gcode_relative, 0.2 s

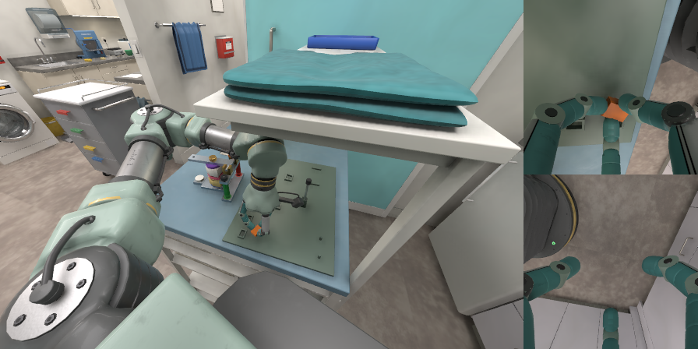R 233 -442 56, 0 0 -100, -3 -100 0, 70, tips 0 -43 147, 38 22 147, -37 21 147. L 326 217 46, -16 -1 -99, -61 -78 10, 16, tips 0 18 146, 11 -6 144, -15 -8 146. Base. Head 34 40. Camera 94 46 482, 63 43 -64, 56 -83 0

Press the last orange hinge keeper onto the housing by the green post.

T1 G91 G1 X-0.2 Y0.5 Z0.3 A0.0 B0.0 C0.0 S70.4
T2 G91 G1 X21.9 Y24.1 Z12.1 A-2.9 B-0.1 C14.7 S1.0
